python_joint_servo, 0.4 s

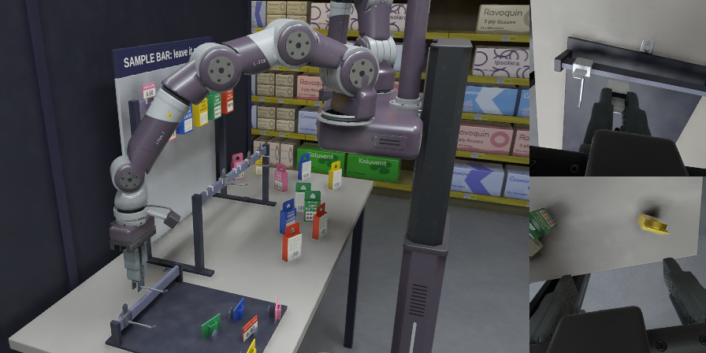R joints 50 10 41 121 0 7 -50, 217 -376 1079, 0 0 -100, -1 -100 0, 94. L joints 41 68 25 52 0 35 -40, 428 514 932, 0 0 -100, 2 -100 0, 14. Torso joints 916. Base. Camera -136 1253 1480, 32 -88 -35, -94 -35 1
right.servo_j([0.880, 0.180, 0.723, 2.111, 0.002, 0.125, -0.875])
right.gripper.move(0.094)
left.servo_j([0.724, 1.180, 0.441, 0.905, -0.003, 0.610, -0.705])
left.gripper.move(0.014)
torso.move(0.916)
base.move(0.000, 0.000, 0.000)

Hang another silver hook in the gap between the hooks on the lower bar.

right.servo_j([0.881, 0.180, 0.723, 2.111, 0.003, 0.126, -0.877])
left.servo_j([0.622, 0.781, 0.653, 1.290, -0.004, 0.421, -0.602])
left.gripper.move(0.000)
